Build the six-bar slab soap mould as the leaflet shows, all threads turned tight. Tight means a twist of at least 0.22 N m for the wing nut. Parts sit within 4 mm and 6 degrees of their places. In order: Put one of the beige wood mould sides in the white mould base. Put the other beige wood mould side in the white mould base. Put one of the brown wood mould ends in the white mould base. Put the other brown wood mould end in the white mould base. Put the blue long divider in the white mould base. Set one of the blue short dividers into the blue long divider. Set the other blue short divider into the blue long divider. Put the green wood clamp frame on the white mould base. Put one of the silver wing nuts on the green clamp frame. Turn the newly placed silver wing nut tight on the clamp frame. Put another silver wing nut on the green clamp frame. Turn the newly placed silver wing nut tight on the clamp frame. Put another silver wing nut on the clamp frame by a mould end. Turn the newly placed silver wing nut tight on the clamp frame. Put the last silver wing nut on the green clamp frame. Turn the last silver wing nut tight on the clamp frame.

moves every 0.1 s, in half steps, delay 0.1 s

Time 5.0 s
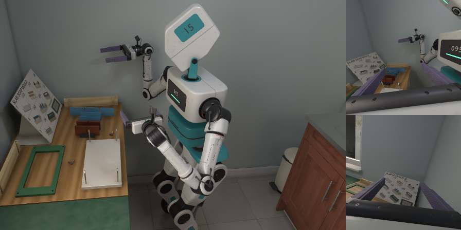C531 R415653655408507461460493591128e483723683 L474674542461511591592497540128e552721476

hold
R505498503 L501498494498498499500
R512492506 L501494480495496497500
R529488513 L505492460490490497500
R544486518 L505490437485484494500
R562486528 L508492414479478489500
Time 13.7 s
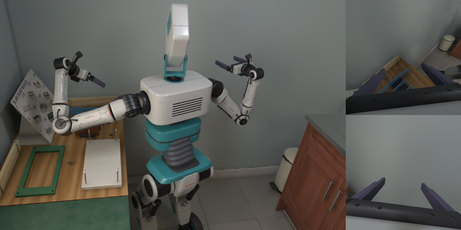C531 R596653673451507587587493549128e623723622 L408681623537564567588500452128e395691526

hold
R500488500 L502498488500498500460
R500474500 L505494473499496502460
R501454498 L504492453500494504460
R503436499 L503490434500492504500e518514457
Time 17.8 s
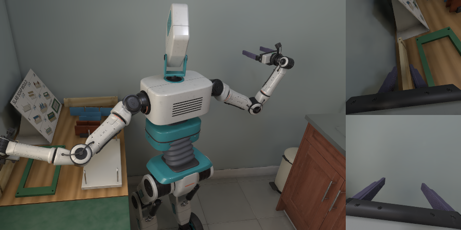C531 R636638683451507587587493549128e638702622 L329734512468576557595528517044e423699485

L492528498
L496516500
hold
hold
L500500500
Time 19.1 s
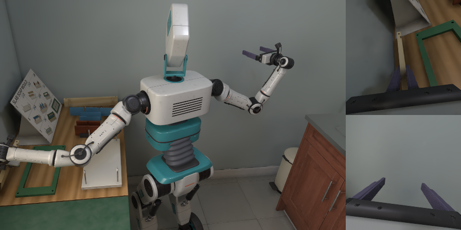C531 R636638683451507587587493549128e638702622 L328742512468575557595527517018e423700487

L502494501
L504484502
L504464500
L506444501
L508422502
L510408503
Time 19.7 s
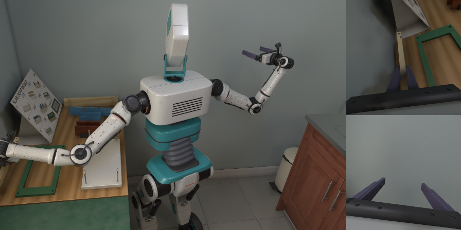C531 R636638683451507587587493549128e638702622 L329735512468576557595528517018e423699485

L516404504501500498500
L526406507500500496500
L546424510501500494500
L566444516502500492500e521512490
L587466520502500492500
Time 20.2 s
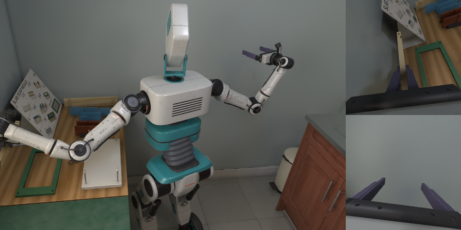C531 R636638683451507587587493549128e638702622 L335711514470577557595525517018e423692482

L601482523503502490500
L609494525504502488500
L610500527504502488500
L610502527503502490500e566528482
L611502526504502488500e573518477
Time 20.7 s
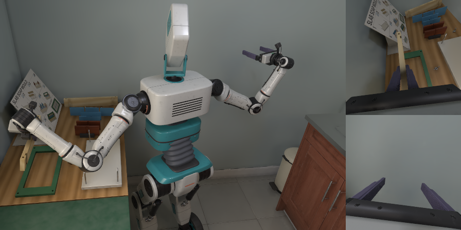C531 R636638683451507587587493549128e638702622 L362706520475578557597517518018e436701479

L611504526504502488500e571520485
L610506527504502488500
L610506527504502488500e577516490
L610508527504502488500e585504488
L605510527503502490500e581510497
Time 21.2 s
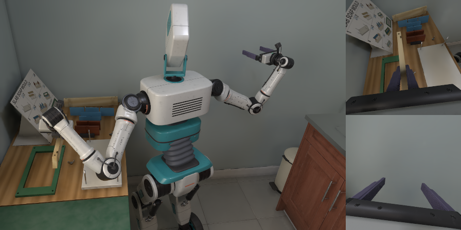C531 R636638683451507587587493549128e638702622 L391707527482579559598508518018e456707475

L595514524505502491500
L576518519505502491500
L555520515
L531518509502500496500
L514516503
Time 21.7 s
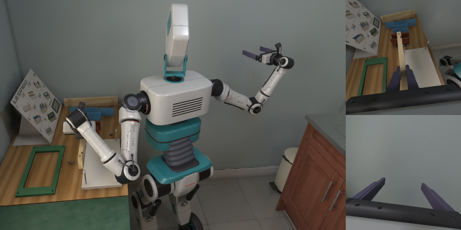C531 R636638683451507587587493549128e638702622 L413711532488579560598502518018e474711477

L504510500
L502506501
hold
hold
hold
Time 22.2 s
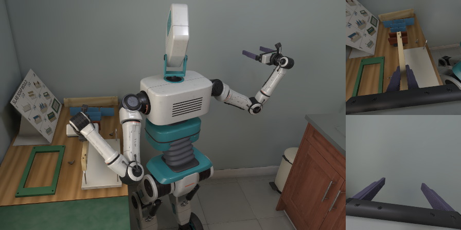C531 R636638683451507587587493549128e638702622 L416714533488579561598501518018e476713479

L497502501
L497504501501500498500
L496506503
L498506504
L498506504502502501500e507498499
L499506502e513492497
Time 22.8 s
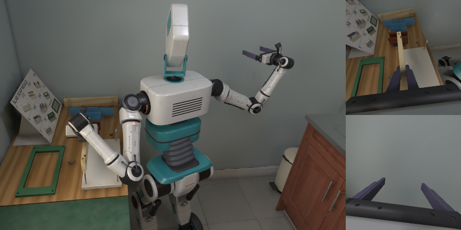C531 R636638683451507587587493549128e638702622 L415716534489579561598500518018e476714479

L500504500e508494497
hold
hold
hold
L500502500
L500506500
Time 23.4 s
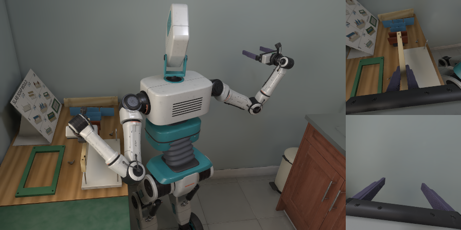C531 R636638683451507587587493549128e638702622 L415717534489578562599500517018e478713479

L502508501
L500510500
L500512500
L500510500
L500510500
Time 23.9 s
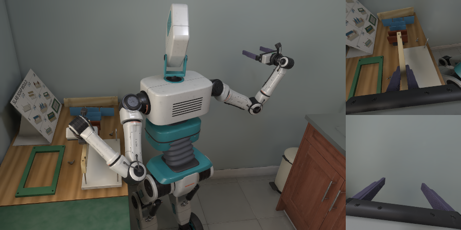C531 R636638683451507587587493549128e638702622 L415719534489578561598500517018e479714480

L500510500
L500510500
L500510500
L500508500
hold
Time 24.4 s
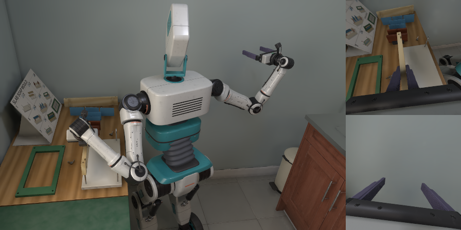C531 R636638683451507587587493549128e638702622 L415722534490579561599500517018e480715481

L500500500500500500500
L500498500502500501500
hold
hold
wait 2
L498500499503500499500
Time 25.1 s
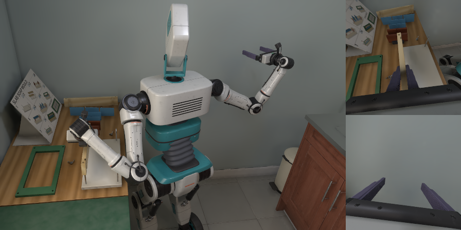C531 R636638683451507587587493549128e638702622 L415722534489579561598500517018e481716481

hold
L499500497502500501500
hold
L502500496
L503500499
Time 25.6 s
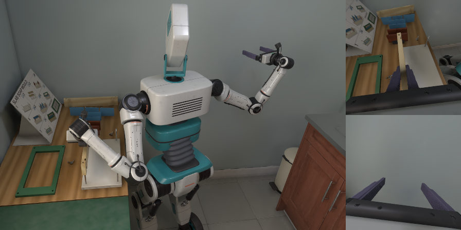C531 R636638683451507587587493549128e638702622 L415722534489579561598500517018e481716481

hold
L502500501
hold
L499500502
L497500501
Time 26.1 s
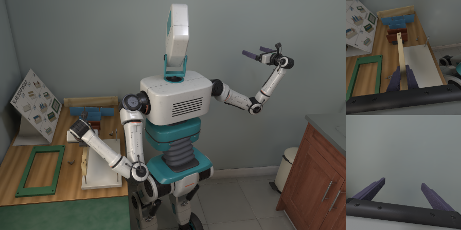C531 R636638683451507587587493549128e638702622 L415723534489578562598500518018e481716482

hold
L499498497
L499498497
hold
L500500500
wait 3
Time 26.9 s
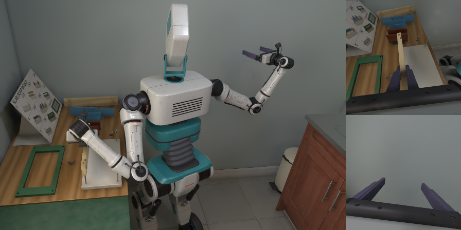C531 R636638683451507587587493549128e638702622 L415723534489578562598500518018e481716482

hold
L500500500504500502500
L500502500506500501500
L500502500
L500502500502500501500
L500500500502500501500
hold
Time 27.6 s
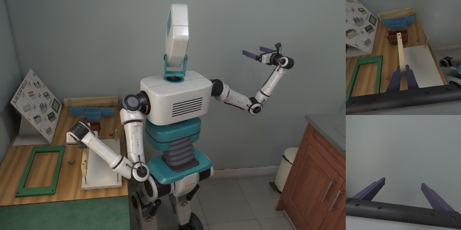C531 R636638683451507587587493549128e638702622 L415723534489576564598500518018e482717483

hold
L500508500e507498499
L500518500e518494500
L500528500e525490499
L500532500e524496506
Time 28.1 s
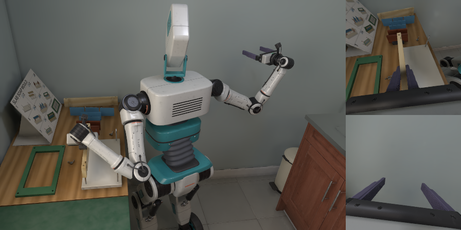C531 R636638683451507587587493549128e638702622 L415725534489576564598500518018e484717483

L500534500e519508512
L500534500
L500534500
L500530500
L500522500
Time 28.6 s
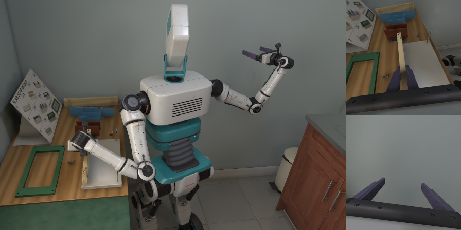C531 R636638683451507587587493549128e638702622 L415734534489576564598500517018e489719486

L500514500500500500516
hold
hold
hold
hold
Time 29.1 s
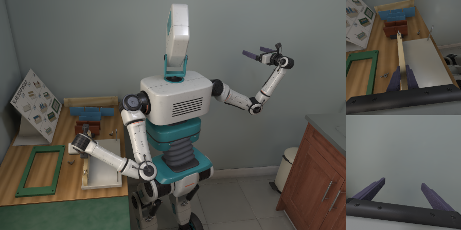C531 R636638683451507587587493549128e638702622 L415738534488576564598500518018e490719488

L500502500
hold
L500500500
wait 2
L500492500
L500480500
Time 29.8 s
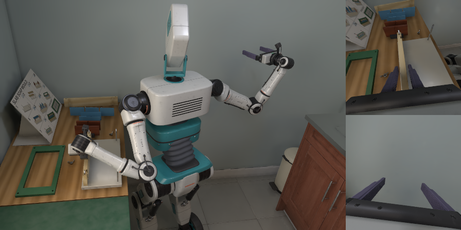C531 R636638683451507587587493549128e638702622 L415738534489576564598500518034e491720488

L500460500
L500442500500500500495
L500422500
L500404500
L498398504505502498500
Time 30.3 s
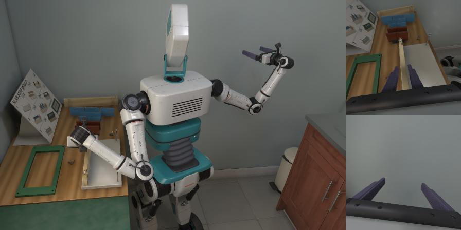C531 R636638683451507587587493549128e638702622 L415725534488576564598500518029e486715482

L492400512508502497500
L480414526517504493500
L468430540527506491500
L457452561535510489500
L453468582540514487500
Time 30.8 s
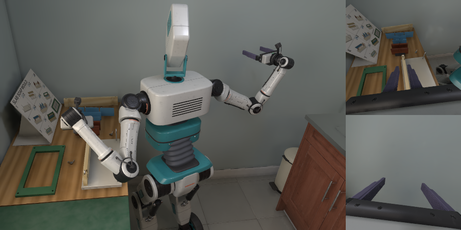C531 R636638683451507587587493549128e638702622 L411701539494569572599494515029e470704472

L457480597540516484500e418540532
L464486605536516487500e418548545
L471490613530518491500
L481492616524520492500
L491494617521522495500
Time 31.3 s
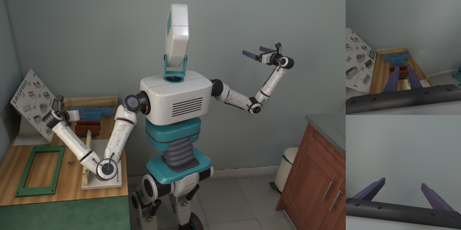C531 R636638683451507587587493549128e638702622 L401695565514541590598479494029e447712480

L499498616517522498500
L505500617512520499500
L512502616511522501500
L519502616510522503500
L523504613506522505500e420460546
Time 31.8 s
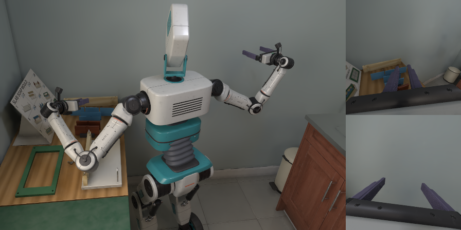C531 R636638683451507587587493549128e638702622 L401695597536527589593478470029e426710491

L526506606504522509500e422448547
L528506598504522509500
L527506584502518510500
L523508568501514512500
L523508559502514510500
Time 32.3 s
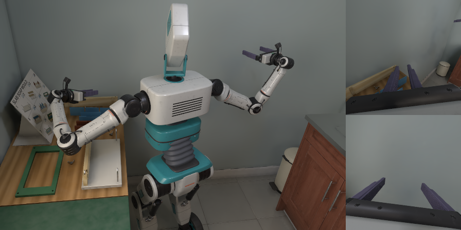C531 R636638683451507587587493549128e638702622 L408696624552527581585485450029e405696505

L522508558502514510500e474514568
L527510566500516513500e484548596
L536514575497520519500e488548615
L540516584496522525500
L542522589495526531500
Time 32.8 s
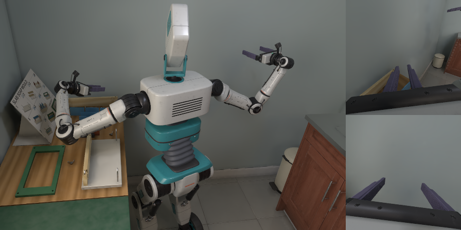C531 R636638683451507587587493549128e638702622 L415699642561534571577494437029e398701527

L539528590492528537500
L530532585491526543500
L516534574491524547500
L500538561490522551500
L482542552490518551500
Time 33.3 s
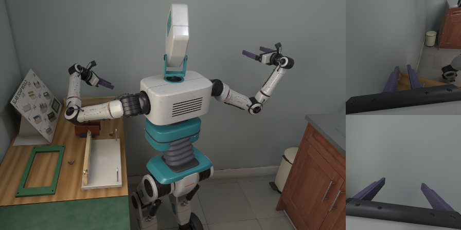C531 R636638683451507587587493549128e638702622 L424706665560561552557513419029e398696563

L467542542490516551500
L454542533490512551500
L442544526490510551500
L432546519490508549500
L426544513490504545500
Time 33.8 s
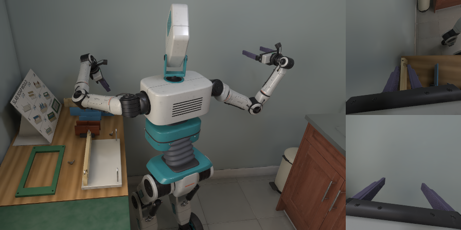C531 R636638683451507587587493549128e638702622 L414718676531588536534525410029e402684581

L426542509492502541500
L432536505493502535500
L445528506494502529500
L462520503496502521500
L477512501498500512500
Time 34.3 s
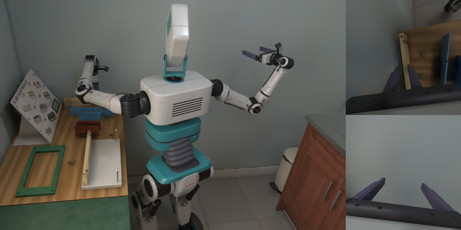C531 R636638683451507587587493549128e638702622 L397727678502596529522528407029e405680586

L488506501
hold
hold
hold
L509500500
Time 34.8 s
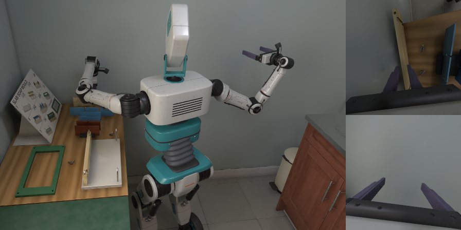C531 R636638683451507587587493549128e638702622 L392730678494596527520528406029e405680587

L519502503
L533504506
L546506506
L551506506
L548506507
